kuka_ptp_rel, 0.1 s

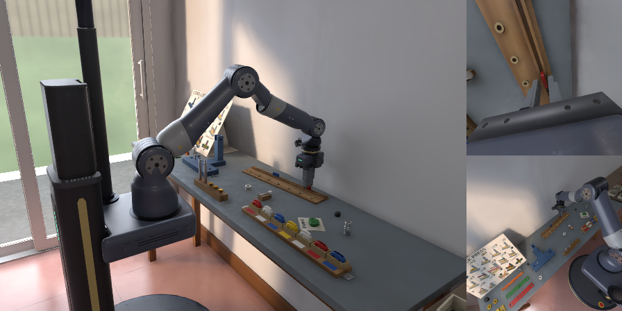R joints 10 57 59 0 64 -107, 631 -102 37, 0 0 -100, 99 12 0, 18. Torso joints 413. Base. Camera -295 -988 570, 52 79 -32, 84 -54 2

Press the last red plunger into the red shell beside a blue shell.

; hold
